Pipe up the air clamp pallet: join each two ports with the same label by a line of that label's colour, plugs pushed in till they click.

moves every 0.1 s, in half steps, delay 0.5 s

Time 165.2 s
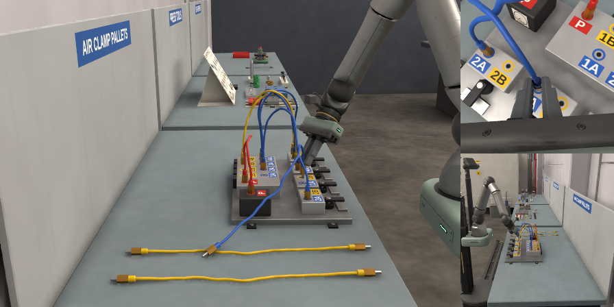C517 R548614580452579462438500578010e612493563

hold
R500498498
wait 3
R502506500500500502500
R501512502497500505500
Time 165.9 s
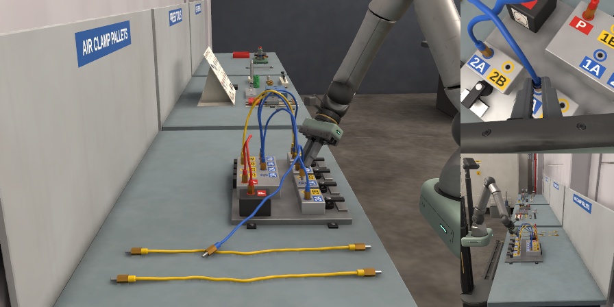C517 R548614579452579461438500578010e611493564

R501516502
R502516500
R500514498
R500514500
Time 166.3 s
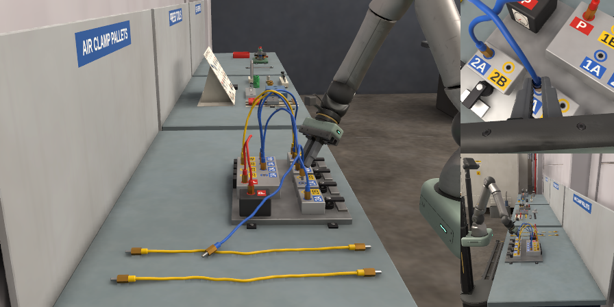C517 R548614579452579461438500578010e611493564

R500516500
R500518500
R500520500
R500524500
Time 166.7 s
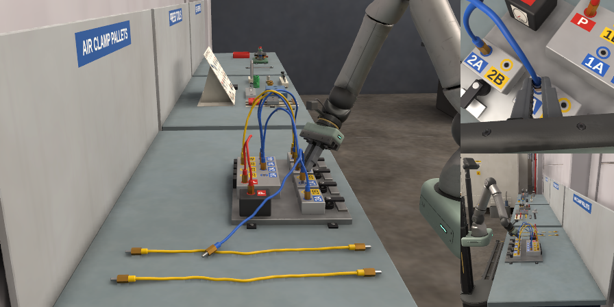C517 R548617579450577460438500578010e609495566

R500526500
R500526500
hold
R499520498
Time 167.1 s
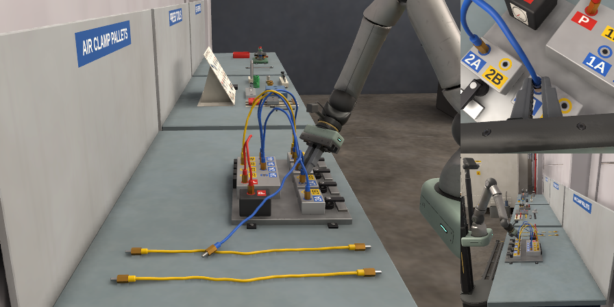C517 R548619579449576460438499578010e607496568

hold
hold
R497514497
R497508497
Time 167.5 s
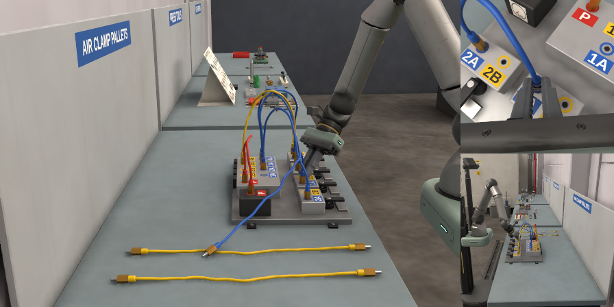C517 R548621580449576459438500578010e606497569

R499502498
R499498498
R499496498
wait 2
R500500500500500500500
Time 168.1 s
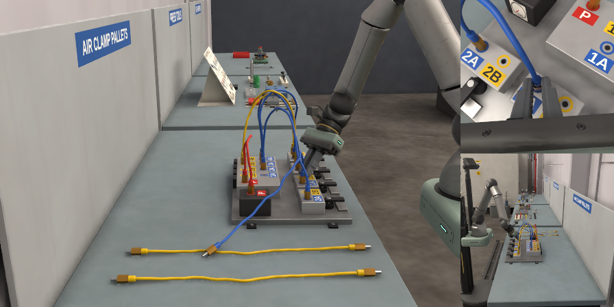C517 R548621580450577460438500578010e606497569

hold
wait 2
R500500500500500500522
hold
hold
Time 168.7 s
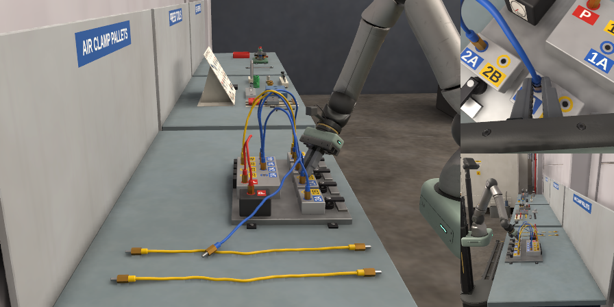C517 R548621580450577461438500578010e606496568

hold
R505492505
R517474514
R532454522500502500500
R540440520503508495500
R540434514510516486500
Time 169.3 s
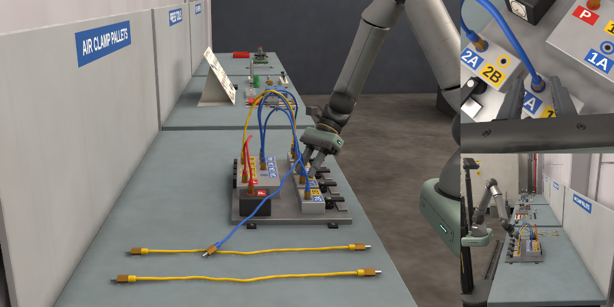C517 R548621579450577461438500578032e606496568

R533436500511526478500
R529442489512534474500
R523444483514536475500
R512446476510536476500
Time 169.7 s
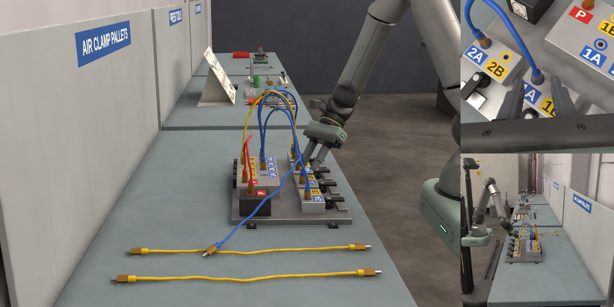C517 R552615582450577461438500579032e612494566

R503450470506538477500
R498454465506542477500
R490456454504546476500
R484458447501548478500
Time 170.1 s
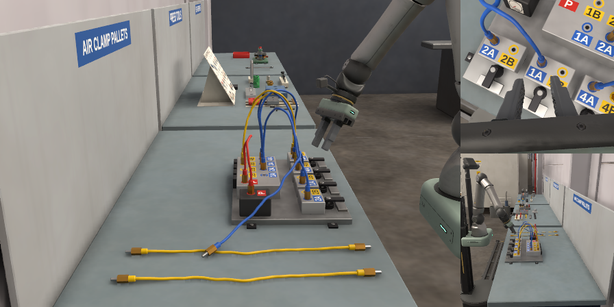C517 R560601583456587477454501589032e632486553

R474460438499554479500
R461464425497562479500
R448474416493566478500
R443482414490568481500
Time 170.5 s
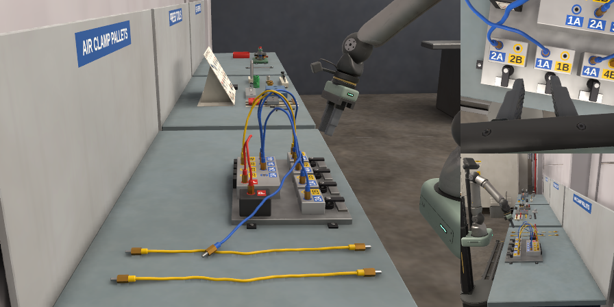C517 R561589576468595494482500598032e647484545

R438490415490568483500
R434500416489570485500
R431510420487570487500
R430518423484568490500
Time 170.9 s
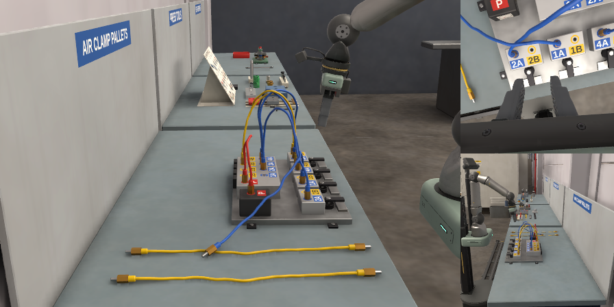C517 R555580562484599504523500597032e645484543

R429528427481568491500e416530507
R428536431481568493500
R426542439480568497500
R428550441478566499500
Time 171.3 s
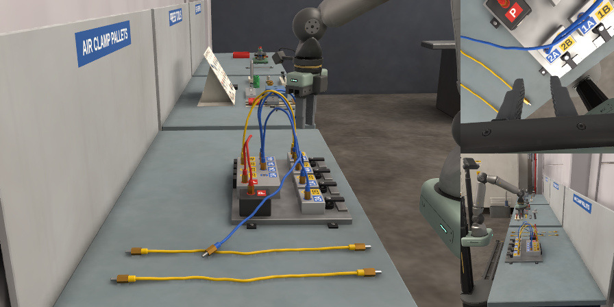C517 R542578543500600501568499573032e626486545

R430558450477566501500
R428564456476566505500
R431570461477566509500
R432576467477568511500
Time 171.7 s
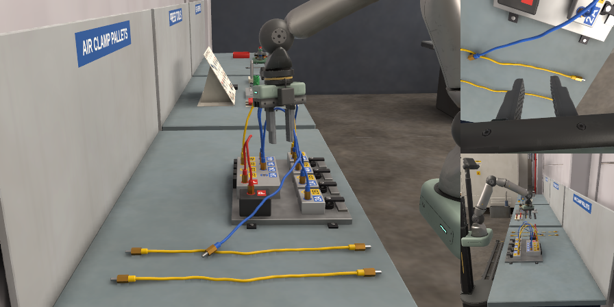C517 R526583527505599487596499529032e607493546

R435580472476566515500
R436580476479562518500
R446570483484552517500
R460554486488542514500
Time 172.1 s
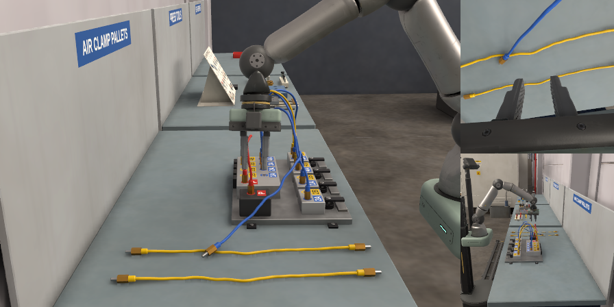C517 R510596515494595470598499479032e594500544

R476532496494526509500
R490512500499510504500
hold
hold
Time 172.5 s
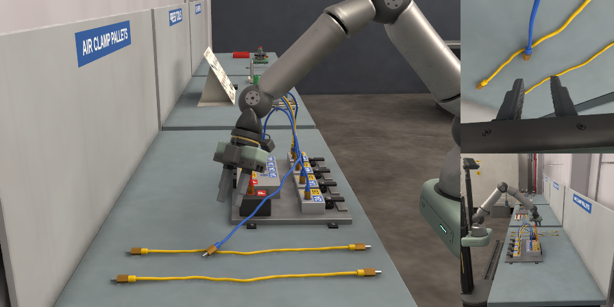C517 R496613507469588463576500435032e584507543

hold
hold
hold
R501500502
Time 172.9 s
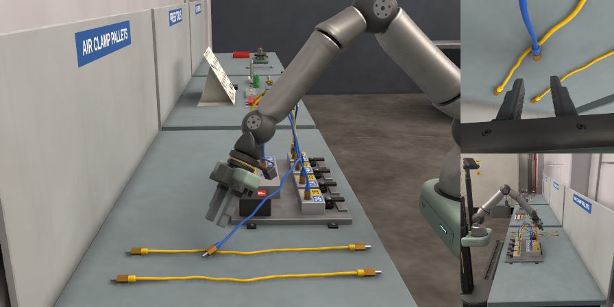C517 R490621505457584466562500421032e580511543

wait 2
R500504500500500502496
R502522499
R503540497
R501548496
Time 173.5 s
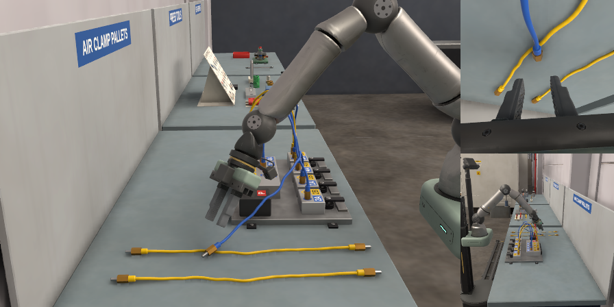C517 R490621506457584466562500421032e580511543

R501546496
R500540498
R500530500498502500497
R500516500
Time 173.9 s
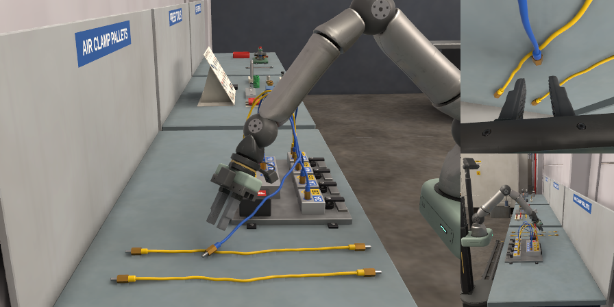C517 R490624505456583466562500421028e579512544

R500506500
hold
R500500502500500500475
hold
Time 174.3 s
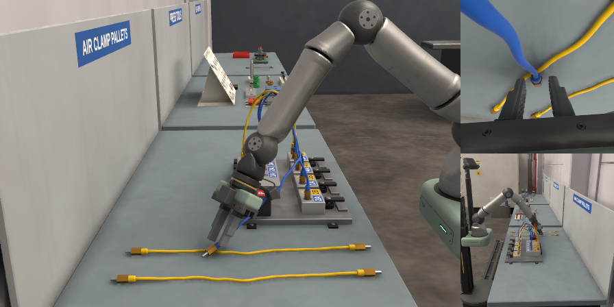C517 R490634505456583466561500421028e574518547

hold
hold
hold
hold
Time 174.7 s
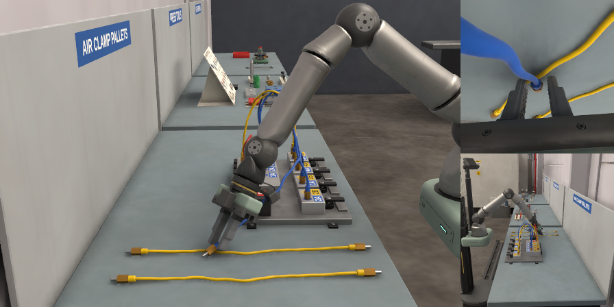C517 R490635505456583466561500421012e572520549

R501472502
R502444507502502499500
R503424530506508493500e548446448
R502416552510516486500e555446435
R503414573513520480500e551458442
R503420583513520479500
R498432594513518479500
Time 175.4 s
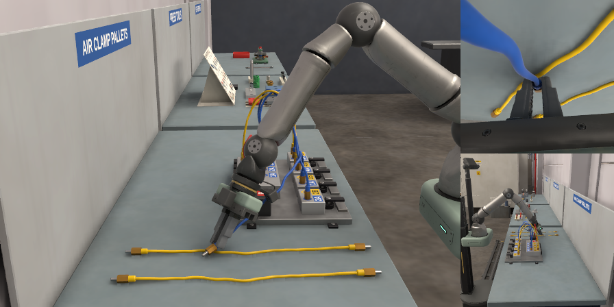C517 R490633505456583466561500421011e574518548

R494442601513514479500
R495452606511512478500
R497458608510512476500
R498466611510512476500
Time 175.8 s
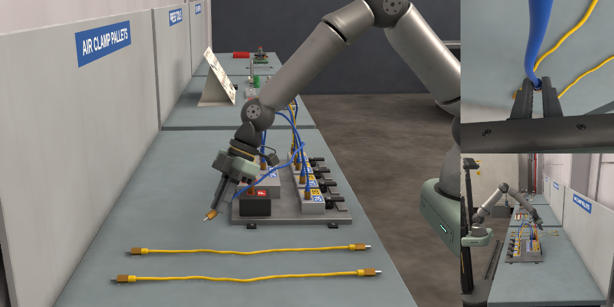C517 R491615516461589475553500415011e585507537

R498474611510512476500
R504480612510514474500
R510486611511514472500
R519494609510516467500
